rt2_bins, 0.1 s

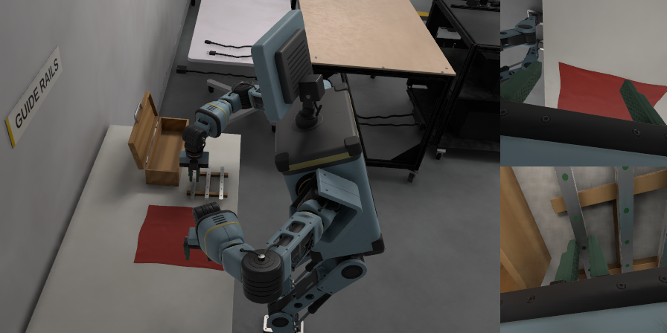R 463 -218 29, -1 1 -100, -100 -6 1, 15. L 363 262 129, -1 -12 -99, 100 0 -1, 110. Base. Camera 291 1263 1331, -2 -77 -63, -100 -4 8

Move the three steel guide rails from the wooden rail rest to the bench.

0 128 128 134 128 128 128 255 128 128 128 128 128 128 0 128 128 128
